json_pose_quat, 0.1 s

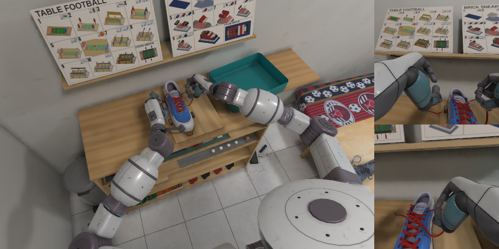R 920 -24 899, 29 55 -78, 96 -20 22, 0, tips 24 49 134, 28 65 136, 9 56 79. L 857 130 965, 70 -44 -55, -71 -36 -61, 1, tips 24 -42 133, 27 -74 135, 8 -54 93. Base. Camera 176 271 1826, 51 -20 -84, -37 -93 0
{"right": {"position": [0.920, -0.024, 0.899], "rotation": [0.118, -0.711, -0.621, -0.308], "gripper": 0.000, "thumb": [0.024, 0.049, 0.134], "index": [0.028, 0.065, 0.136], "middle": [0.009, 0.056, 0.079]}, "left": {"position": [0.857, 0.130, 0.965], "rotation": [0.060, -0.679, 0.562, -0.468], "gripper": 0.001, "thumb": [0.024, -0.042, 0.133], "index": [0.027, -0.074, 0.135], "middle": [0.008, -0.054, 0.093]}, "base": [0.000, 0.000, 0.000]}

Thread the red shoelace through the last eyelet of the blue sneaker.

{"right": {"position": [0.921, -0.022, 0.892], "rotation": [0.176, -0.696, -0.597, -0.358], "thumb": [0.025, 0.060, 0.128], "index": [0.030, 0.055, 0.130]}, "left": {"index": [0.027, -0.075, 0.135]}}
